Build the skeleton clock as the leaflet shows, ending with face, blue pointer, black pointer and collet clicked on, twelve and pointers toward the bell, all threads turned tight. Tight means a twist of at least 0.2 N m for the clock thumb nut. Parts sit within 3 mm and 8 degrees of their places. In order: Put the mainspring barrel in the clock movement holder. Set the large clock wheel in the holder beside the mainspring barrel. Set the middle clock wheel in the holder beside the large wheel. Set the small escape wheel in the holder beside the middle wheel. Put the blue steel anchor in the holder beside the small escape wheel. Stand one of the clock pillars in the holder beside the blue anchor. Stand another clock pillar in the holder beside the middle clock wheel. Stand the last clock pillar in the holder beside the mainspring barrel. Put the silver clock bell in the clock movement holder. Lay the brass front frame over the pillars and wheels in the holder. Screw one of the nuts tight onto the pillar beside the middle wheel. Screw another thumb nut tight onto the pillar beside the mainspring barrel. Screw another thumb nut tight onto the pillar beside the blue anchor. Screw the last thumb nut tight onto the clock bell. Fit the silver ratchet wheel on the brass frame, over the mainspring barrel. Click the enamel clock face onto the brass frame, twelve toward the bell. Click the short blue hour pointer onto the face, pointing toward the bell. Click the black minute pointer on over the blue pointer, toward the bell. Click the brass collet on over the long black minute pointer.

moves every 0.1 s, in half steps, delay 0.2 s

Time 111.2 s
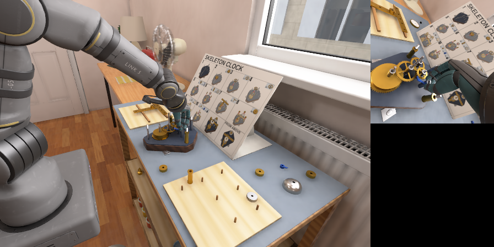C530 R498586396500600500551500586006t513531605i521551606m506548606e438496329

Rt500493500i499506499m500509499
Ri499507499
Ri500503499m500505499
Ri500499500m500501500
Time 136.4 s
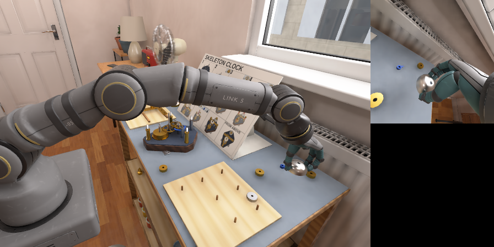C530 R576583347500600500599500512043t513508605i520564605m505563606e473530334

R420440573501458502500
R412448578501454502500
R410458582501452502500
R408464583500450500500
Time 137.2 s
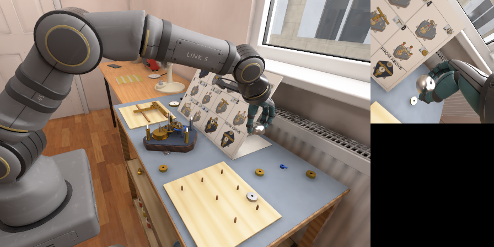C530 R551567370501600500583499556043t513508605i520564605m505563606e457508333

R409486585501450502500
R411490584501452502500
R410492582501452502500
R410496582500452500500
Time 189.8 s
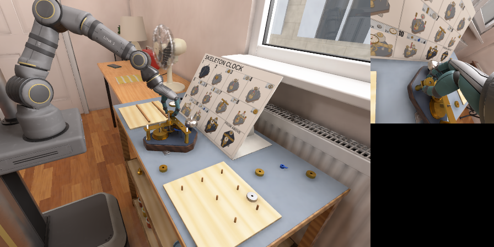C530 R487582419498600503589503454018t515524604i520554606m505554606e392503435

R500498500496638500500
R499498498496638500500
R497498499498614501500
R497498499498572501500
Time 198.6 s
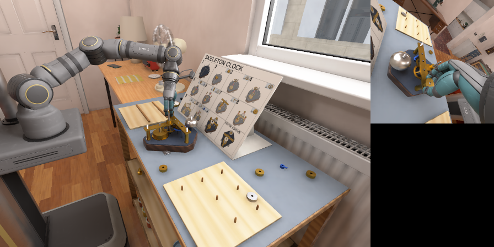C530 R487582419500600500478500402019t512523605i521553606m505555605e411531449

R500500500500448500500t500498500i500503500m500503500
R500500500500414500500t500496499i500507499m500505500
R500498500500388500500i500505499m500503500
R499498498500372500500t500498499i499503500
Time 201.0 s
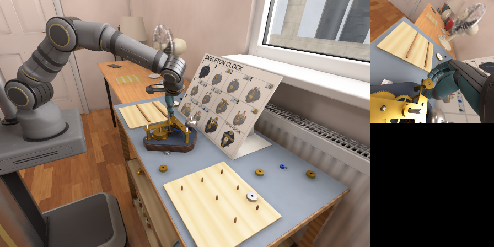C530 R487582419501600500481501598030t512518605i520561605m505560605e420514401

hold
hold
R500500500498494501500
hold
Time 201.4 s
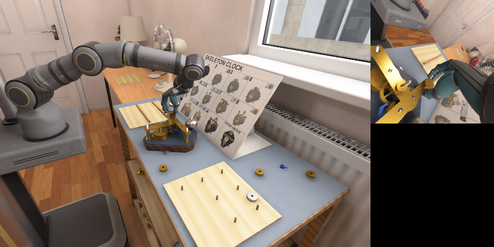C530 R487582418500600500428500570029t512518605i520561605m505560605e430530403

hold
hold
R500500500500502500500t500505500i500495500m500495500
R500500500500504500500
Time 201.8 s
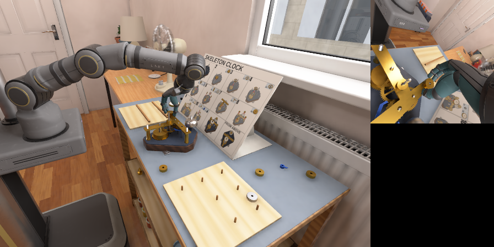C530 R487582418500600500426500568029t512518605i520561605m505560605e430531403

R500500500500506500500t500505500i500495500m500495500
R500500500500506500500t501500500i500495500m500495500
R500500500500506500500i500495500m500499500
R500500500500510500500t500501500i500499500
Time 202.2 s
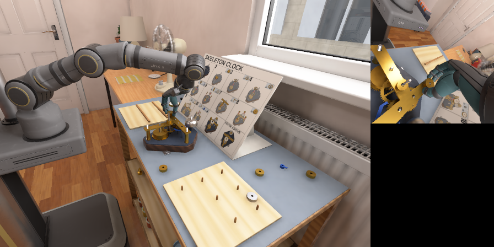C530 R487582418500600500428500569022t512522605i520556605m505556606e430531403

R500500500500528500500t500506499i500499500m500498499
R500500500500552500500t500511498i499497499m500495498
R500500500500584500500t501509498
R500498500500610500500t501509498i499496498m500495498e434404492
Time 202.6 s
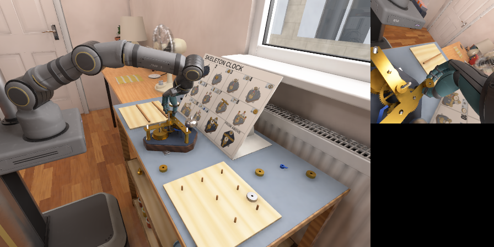C530 R487582419500600500435500576021t512522605i520554606m505555606e429529403

R500498500500628500500
R500498500502636499500
R499498498502638499500t501510497m499495498
R499498498500638500500t502512497i499496499m499494498
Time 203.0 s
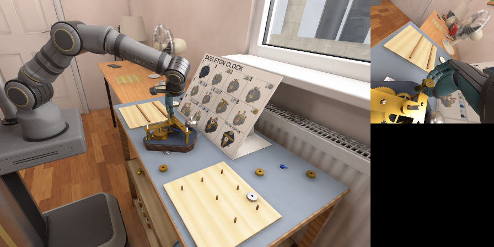C530 R487582419499600499491500600019t512522605i520554605m506554605e420515401

R499498498500638500500t502513497i499495499
R501498497499636498500t502512497
R501498497499626498500
R501500497497614499500
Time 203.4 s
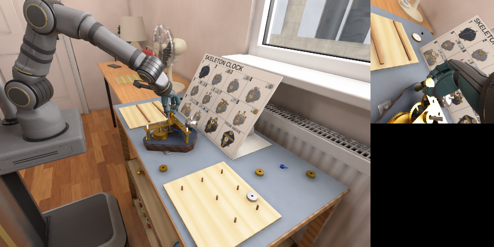C530 R487582419499600500564500577018t512523604i520554605m505554605e405501404

R499500498499606498500
R500500500499600498500
R500500500499596498500
R502502499497600499500t500509497i499492498m500492497e485526624
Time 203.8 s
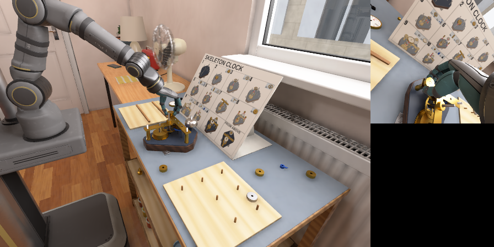C530 R486582419499600500598501521018t513524604i520555605m505555606e395496410

R501500497497614499500
R502496499494626499500
R502494499494634499500
R502494499494636499500
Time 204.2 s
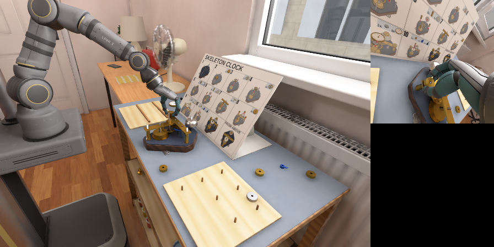C530 R487583419498600502592502462018t513524604i520555605m505555605e392499427

R500496500494638499500
R500496500496638500500t500512497i499495498m500495498
R500496500496638500500
R497498499497618502500
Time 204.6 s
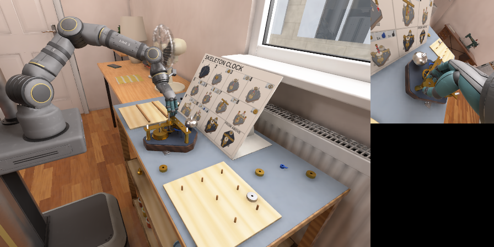C530 R487582419500600502539501408018t513522604i520553605m505554605e396515449

R497498499498576501500
hold
hold
hold
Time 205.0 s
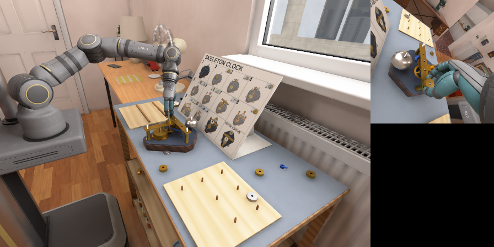C530 R487582419500600500480500402018t512523604i520553605m505554605e410529449

hold
Rt501509498i499496499m500495498
R499498498500496500500t500504500i500499500m500498500
R499498498500494500500t500499500i500501500m500501500
R499498498500488500500t500499500i500501500
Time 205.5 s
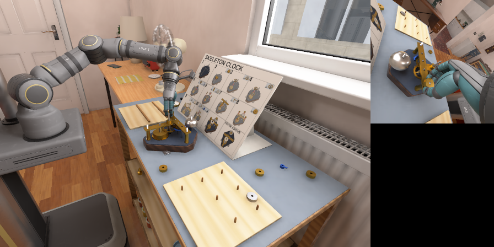C530 R487582419500600500477500403019t512523604i520553605m506554605e412530448

R500498500501470502500t500499500i500502500m500502500e476488515
R500498500501448502500t500498500i500503500m500503500
R500498500500416500500t500497500i500503500m500504500
R499498498500390500500
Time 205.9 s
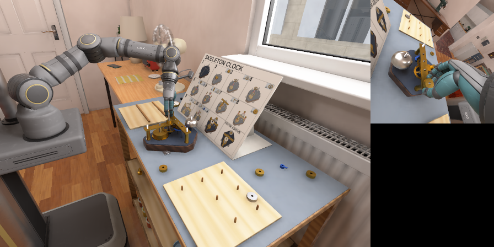C530 R487582419500600500487500401023t512520605i520555605m506556605e410529449

R499498498500372500500t500499500i500502500m500502500
R499500498500364500500i500502500
R498502501499360498500m500501500
R498504501499362498500
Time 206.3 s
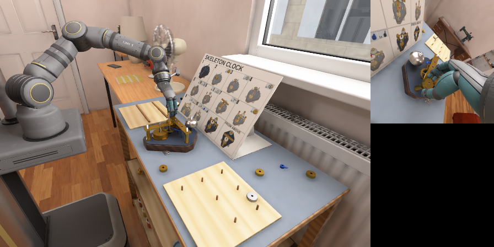C530 R487582418499600501546501411028t512518605i520558605m506559605e399519451

R498502501499376498500
R501498502501392497500
R501496502501404497500
R501494502501408497500
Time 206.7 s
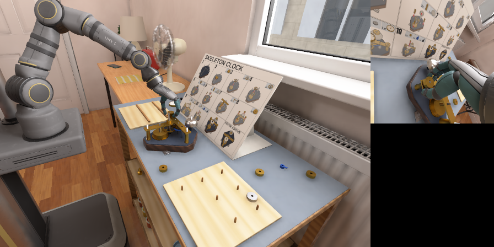C530 R486583418498600500594502466029t512518605i520559605m505559605e392501433

R503494501502410499500m500503501
R503494501502410499500e521502428
R504494500503398498500m500503501
R504494502504382500500i499500500
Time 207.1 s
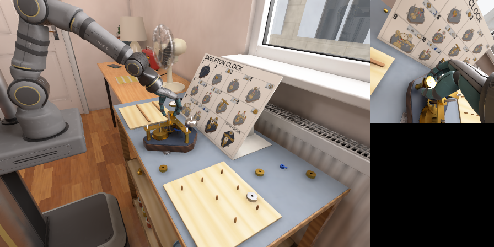C530 R486583418498600499598502518029t512518605i520560605m505559605e394496413

R506494501506368499500m500499500
R504496502506362499500m500499500
R502498499504362500500
R501498497503362501500
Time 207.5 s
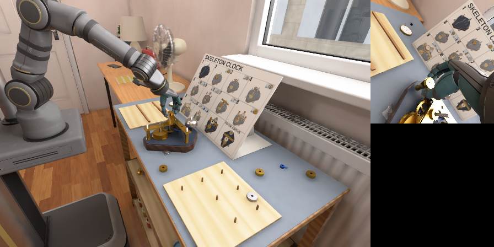C530 R487582419499600498567502575030t512518605i520560605m505561605e401499405

R501500497503362501500
R501500497502362503500
R501500497502362503500
R499500498501366502500
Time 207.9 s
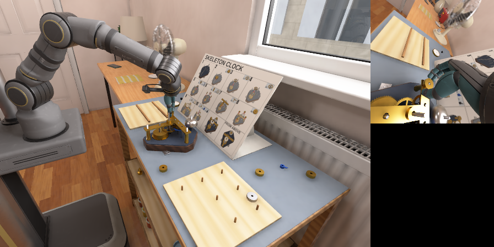C530 R487582419501600499494501600029t512518605i520560605m505560605e415509400

R498502497501398502500
hold
R499500498498476501500
hold
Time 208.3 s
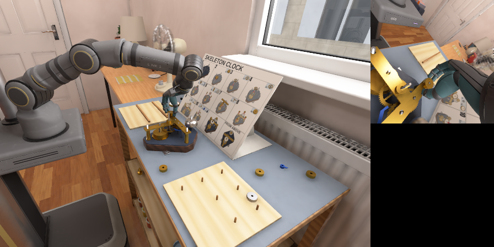C530 R487582419500600501431500573029t512518605i520560605m505560605e428527402

hold
hold
R500500500500502500500t500505500i500497500m500495500
R500500500500504500500t500506500i500496500
R500500500500506500500m500495500
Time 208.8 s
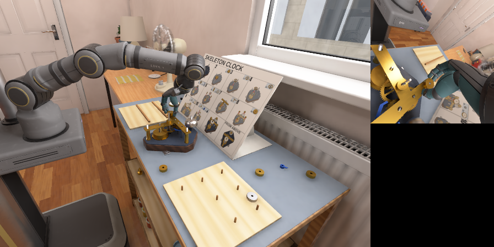C530 R487582418500600500427500568029t512518605i520560605m505560605e430531403

R500500500500506500500t501500500i500496500m500495500
R500500500500506500500i500496501m500499500
R500500500500510500500i500496500
R500500500500528500500t500505499i500500499m500498499
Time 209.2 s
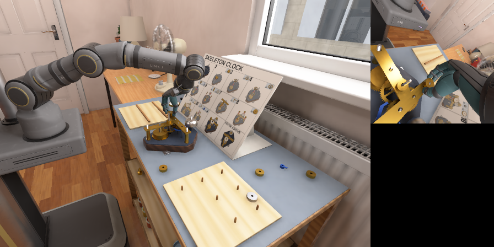C530 R487582418500600500429500570022t512522605i520556605m505556606e430530402

R500500500500552500500t500510498i500499499m500495498
R500500500500584500500t500508498m500496498e452422487
R500498500500610500500t501508498i500498499
R500498500500628500500m500496499
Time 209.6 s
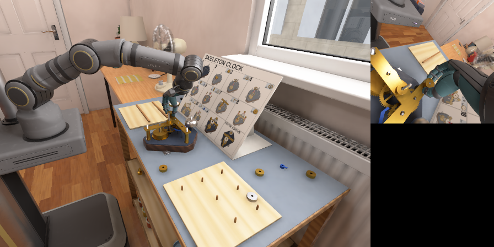C530 R487582419500600500439500579020t512522605i520555605m505555605e428526401

R499498498502636499500t502509498i499498499
R499498498502638499500t502510498i499497500m500495499
R499498498500638500500t502511497
R499498498500638500500i500496499m499494498
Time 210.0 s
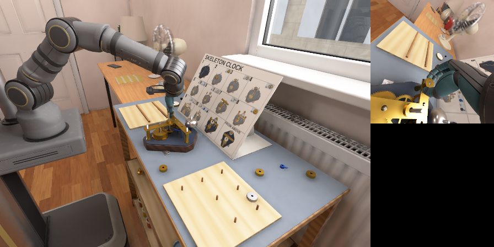C530 R487582419500600500501501600020t512522604i520555605m506555605e416510400

R499500498500636500500t501512497
R499500498499626498500
R499500498499614498500
R499500498499604498500
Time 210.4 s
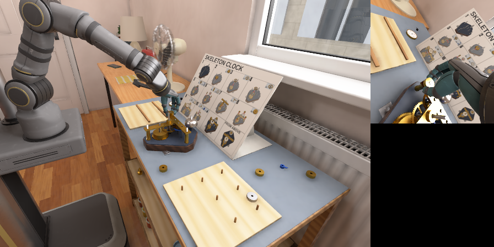C530 R487582419499600500572501569019t512523604i520554605m505555606e401499404

R500500500499598498500t502510498i499494499m500492497
R501500502499594498500
R503502501497596499500e486524622
R502500499497610499500
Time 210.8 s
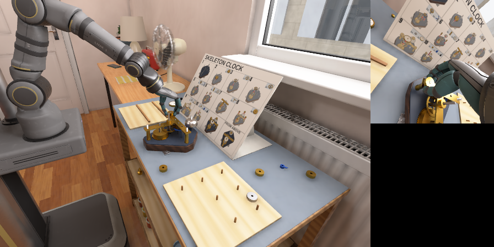C530 R486582418499600501599501513018t513525604i521556605m505556606e394496412

R502498499496624500500
R502496499494634499500
R503494501493638500500
R501496502493638500500t499511497m500494499
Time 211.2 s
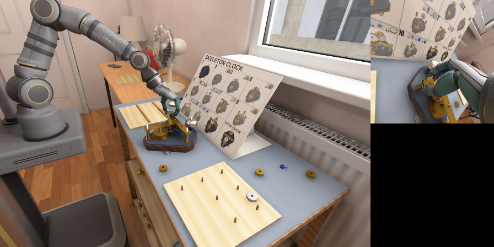C530 R486583418499600503589503455018t514524605i521555605m506555605e392501433

R500498500494638501500
R500498500496638500500
R500500500497622502500
R497500499497580502500
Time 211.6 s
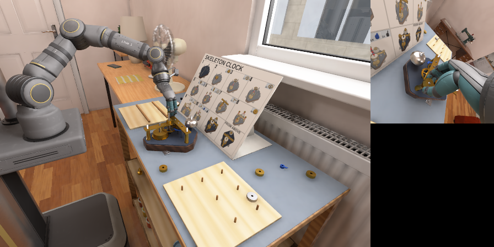C530 R487582419500600502531502405019t512523605i520554605m506554606e400519450

R497500499498540504500
Rt503512497i499497499m499494497
Rt503511497
Rt503512497
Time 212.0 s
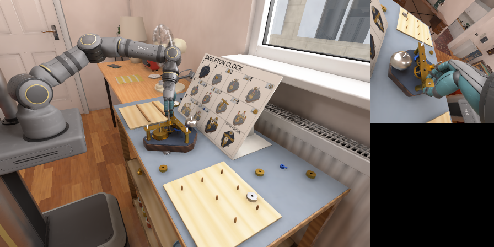C530 R487582419501600500478500402019t511523605i520553605m506554606e411529448

Rt502511497m500495498
R499498498500498500500t500504499i500498499m500498499
R499498498500496500500t499500500i501500500m500501500
Rt499499500i500501500
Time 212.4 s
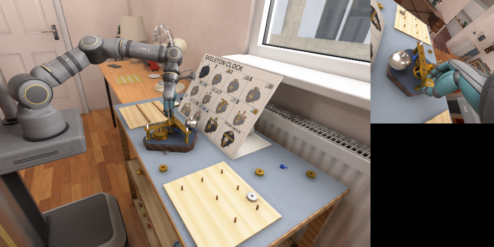C530 R487582419500600500476500403019t513523605i520554605m505554605e412530448

R500498500500494500500t499499500i500502500m500502500
R500498500500476500500t499498500i499503500m500503500
R500500500500454500500t499496500i500505500m500505500
R500498500500422500500
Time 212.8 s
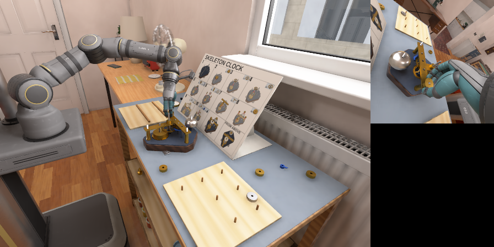C530 R487582419500600500478500402022t513520605i521555605m506555606e412529448

R500498500500394500500t500499500e419432513
R499498498500374500500i500501500
R499500498500366500500
R499502498500362500500
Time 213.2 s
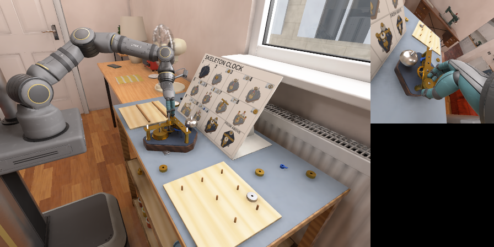C530 R487582419500600501515501401030t512517605i521560605m506560606e403522451

R500504500500362500500
R498502501501374497500
R498500501501388497500
R501498502501402497500
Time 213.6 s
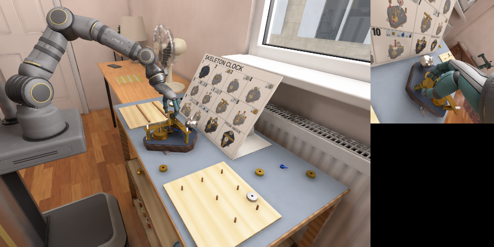C530 R487583418498600500580502440029t512518605i520560605m506560606e393506440

R501496502501408497500
R503494501502410499500m500503501
R503494501502410499500
R503494501502400499500m500504501e530510439
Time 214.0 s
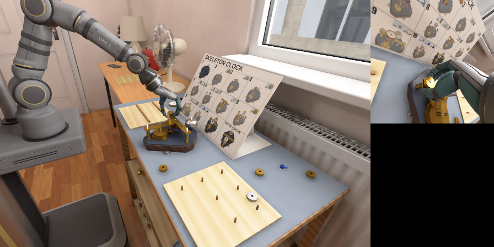C530 R486583418499600499600501496028t512518605i520560605m505557604e393496418

R504496502504386500500m501503501
R506496501506372499500m500500501
R506494501506364499500m500499500
R504496500504362500500
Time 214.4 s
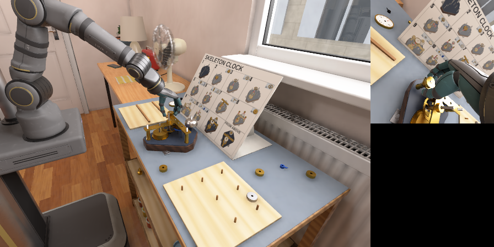C530 R486583418499600497587503549030t512518605i520560605m505561605e397497407

R502498499506360501500
R501500497504360502500
R500500496502362503500
R500500496501362502500
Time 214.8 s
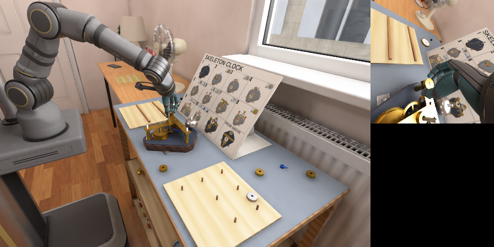C530 R487582419501600498528501596030t512518605i520560605m505560605e410505401

R499500498501364502500
R499500498501390502500
R499502498499434503500
hold
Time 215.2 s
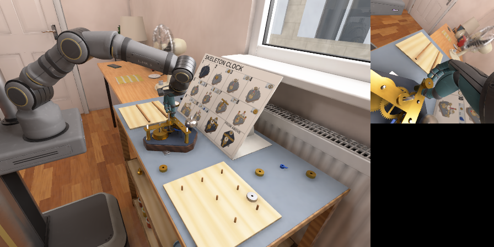C530 R487582419501600500451501587030t512518605i520560605m505560605e425522400

R497500499
hold
hold
R500500500500502500500t500506499i500497500m500497500
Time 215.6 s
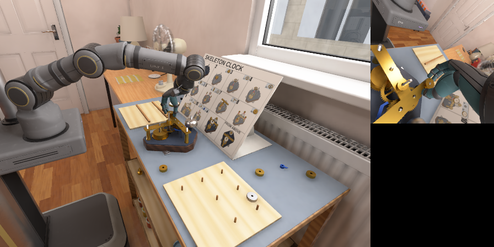C530 R487582418500600500428500569030t512518605i520560605m505560605e430530402

R500500500500504500500t500507499i500495500m500495500
Rm500495500
R500500500500506500500t501500500i500495500m500495500
R500500500500506500500i500495500m500499500
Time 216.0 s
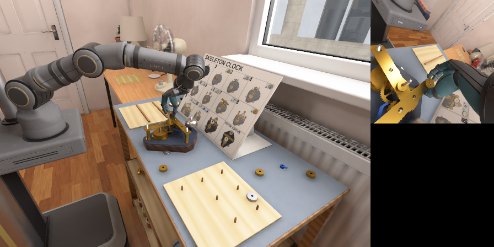C530 R487582418500600500429500570023t512522605i520557605m505557605e430530402

R500500500500510500500i500495500
R500500500500528500500t500505499i499500500m500498499
R502500499500552500500t500509498i499499499m500496499
R502498499500584500500t500508498
